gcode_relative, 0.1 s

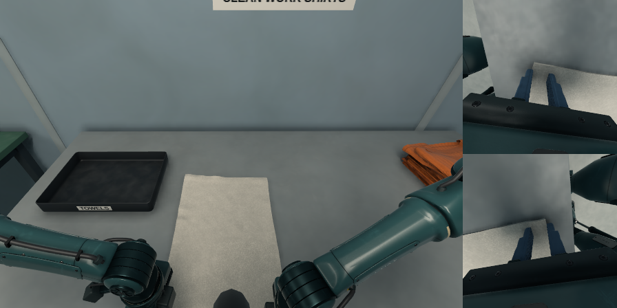R 233 -102 823, -1 1 -100, -100 1 1, 26. L 265 151 822, -1 0 -100, 99 -15 -1, 26. Base. Head 0 40. Camera 114 0 1384, 77 0 -64, 0 -100 0

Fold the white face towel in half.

T1 G91 G1 X0.1 Y0.0 Z-1.2
T2 G91 G1 X0.1 Y0.0 Z-1.2
